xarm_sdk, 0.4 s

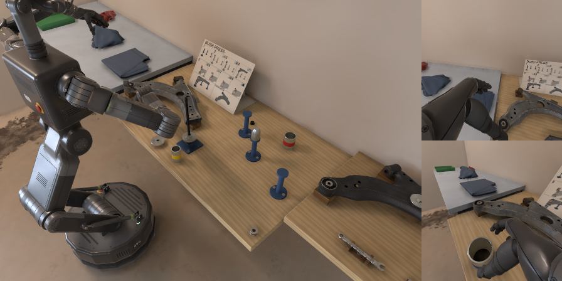R 367 25 851, -27 50 -82, 88 48 0, 86, tips 15 -4 125, 24 97 125, 6 97 125, -10 40 66, -21 39 60. L 437 309 1171, 20 -54 -82, -94 -35 0, 96, tips 15 12 123, 21 -106 124, 4 -106 125, -13 -107 122, -28 -104 102. Base. Camera -382 -1171 1833, 55 48 -68, 65 -76 -1
right.set_servo_cartesian([366.7, 25.3, 851.2, -179.8, -34.7, 118.3])
right.set_gripper_position(760)
right.move_thumb(15.0, -3.8, 124.6)
right.move_index(23.8, 96.9, 125.1)
right.move_middle(5.9, 97.1, 125.0)
right.move_ring(-9.9, 40.5, 66.1)
right.move_little(-21.2, 39.0, 59.8)
left.set_servo_cartesian([436.7, 308.7, 1171.1, 179.8, -35.0, -69.7])
left.set_gripper_position(850)
left.move_thumb(15.0, 12.0, 123.1)
left.move_index(21.1, -105.6, 124.2)
left.move_middle(4.0, -106.2, 125.3)
left.move_ring(-12.6, -106.9, 121.5)
left.move_little(-28.2, -104.4, 102.2)
base.move(0.0, 0.0, 0.0)

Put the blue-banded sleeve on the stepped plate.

right.set_servo_cartesian([355.8, 44.5, 818.1, -179.9, -34.7, 118.3])
right.set_gripper_position(759)
right.move_thumb(14.8, -3.8, 124.9)
right.move_index(23.9, 97.0, 125.1)
right.move_middle(5.9, 97.0, 125.0)
right.move_ring(-9.9, 40.6, 66.0)
right.move_little(-20.9, 38.9, 59.8)
left.set_servo_cartesian([436.7, 308.9, 1171.0, 179.7, -35.0, -69.6])
base.move(0.0, 0.1, 0.0)
